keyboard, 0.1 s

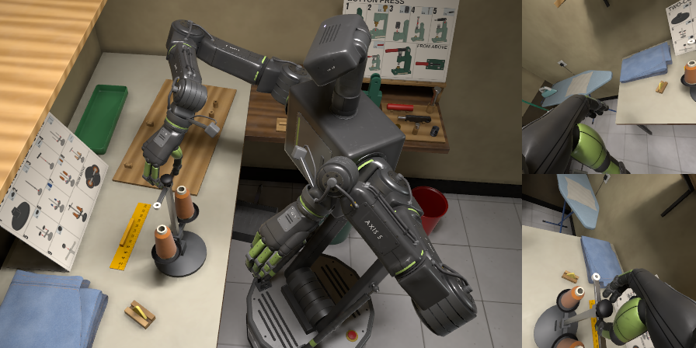R -216 950 817, -1 100 1, -72 0 -69, 37, tips 15 21 124, 24 73 126, 6 72 125, -10 39 61, -22 40 55. L 50 864 547, 0 100 1, 89 0 45, 96, tips 15 12 123, 21 -106 124, 4 -106 125, -13 -107 122, -28 -104 102. Base. Camera 1311, 2 75 66, 100 -2 0

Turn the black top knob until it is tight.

R> q10 x1 index -1 -1 0 little 0 0 2
